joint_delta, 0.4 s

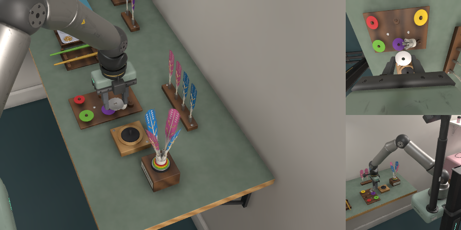R joints -43 46 -5 95 7 39 123, 470 355 899, 0 1 -100, 100 2 0, 44. Torso joints 590. Camera 222 -488 1873, 30 58 -76, 92 -40 5

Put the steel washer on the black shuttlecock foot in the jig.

R585467515580485454434490
